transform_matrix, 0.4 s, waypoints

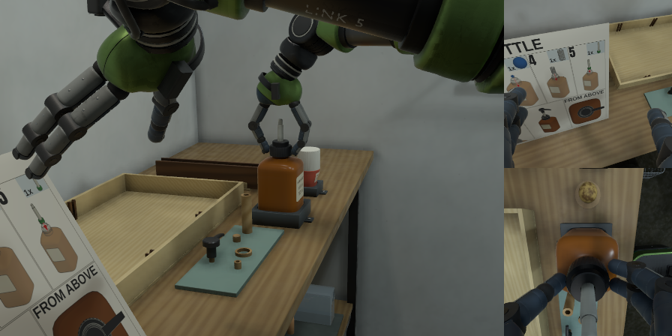R 544 -459 936, -2 0 -100, -100 -2 2, 45, tips 0 -32 145, 12 30 146, -12 30 147. L 593 144 1076, 62 -23 -75, -38 -93 -3, 126, tips 0 75 145, 12 -74 147, -12 -74 147. Base. Camera 313 616 1188, 25 -93 -26, -97 -26 -3
right matrix: 0.023 -1.000 -0.015 0.544 -1.000 -0.023 -0.002 -0.459 0.002 0.015 -1.000 0.936; gripper: 0.045; thumb: 0.000 -0.032 0.145; index: 0.012 0.030 0.146; middle: -0.012 0.030 0.147
left matrix: 0.685 -0.377 0.623 0.593 -0.300 -0.926 -0.231 0.144 0.664 -0.028 -0.747 1.076; gripper: 0.126; thumb: 0.000 0.075 0.145; index: 0.012 -0.074 0.147; middle: -0.012 -0.074 0.147
base: 0.000 0.000 0.000

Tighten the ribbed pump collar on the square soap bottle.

right matrix: 0.846 -0.533 -0.005 0.545 -0.533 -0.846 0.001 -0.458 -0.005 0.001 -1.000 0.937; gripper: 0.048; thumb: 0.000 -0.034 0.145; index: 0.012 0.031 0.146; middle: -0.012 0.032 0.147
left matrix: 0.684 -0.377 0.624 0.593 -0.299 -0.926 -0.231 0.143 0.665 -0.029 -0.746 1.076
base: 0.000 0.000 0.001
